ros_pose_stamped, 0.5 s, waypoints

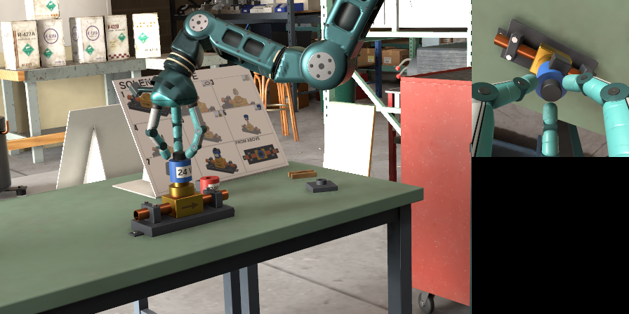R 509 149 151, 1 -1 -100, -39 -92 0, 34, tips 0 -25 153, 22 13 153, -22 13 153. Base. Camera -461 1349 444, 56 -81 -20, -83 -56 -5
pose: {position: {x: 0.5086, y: 0.1488, z: 0.1515}, orientation: {x: 0.980, y: -0.198, z: 0.007, w: 0.002}}
gripper: {position: 0.0341}
thumb: {thumb_x: 0.0000, thumb_y: -0.0253, thumb_z: 0.1530}
index: {index_x: 0.0218, index_y: 0.0126, index_z: 0.1525}
middle: {middle_x: -0.0221, middle_y: 0.0128, middle_z: 0.1526}
base: {forward: 0.0000, left: 0.0000, turn_left: 0.000}

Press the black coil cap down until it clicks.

pose: {position: {x: 0.4995, y: 0.1277, z: 0.1670}, orientation: {x: 0.980, y: -0.198, z: -0.001, w: 0.001}}
gripper: {position: 0.0346}
thumb: {thumb_x: 0.0000, thumb_y: -0.0254, thumb_z: 0.1530}
index: {index_x: 0.0224, index_y: 0.0126, index_z: 0.1525}
middle: {middle_x: -0.0222, middle_y: 0.0126, middle_z: 0.1525}
base: {forward: -0.0001, left: 0.0000, turn_left: 0.000}
